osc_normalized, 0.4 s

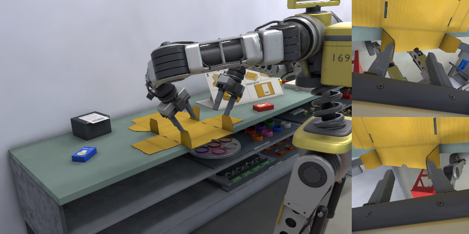R 357 5 89, 14 52 -84, -21 -82 -54, 58. L 403 174 89, -13 -52 -85, -22 -82 53, 58. Base. Camera -286 1100 487, 59 -74 -31, -80 -60 -7

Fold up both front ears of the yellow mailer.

[0.037, 0.149, -0.114, 0.044, -0.019, 0.001, -0.09, -0.039, -0.145, -0.114, -0.041, 0.016, 0.001, -0.09, 0.000, 0.000, 0.000]
